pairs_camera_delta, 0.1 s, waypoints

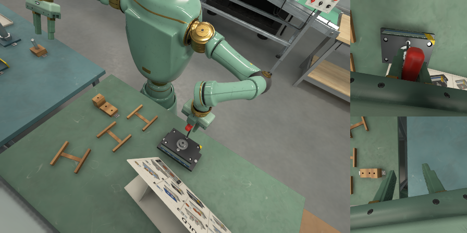R -527 -335 715, -31 82 48, -91 -40 10, 51. L 69 42 717, -13 54 83, 76 60 -26, 20. Base. Camera 798, 14 -54 -83

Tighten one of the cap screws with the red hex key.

R: position x=+0 y=+0 z=+0 | L: position x=-1 y=+2 z=+4 rotation rx=+0.0 ry=+0.1 rz=+0.2 grip=-19 | base forward=+0 left=+0 turn_left=+0.0
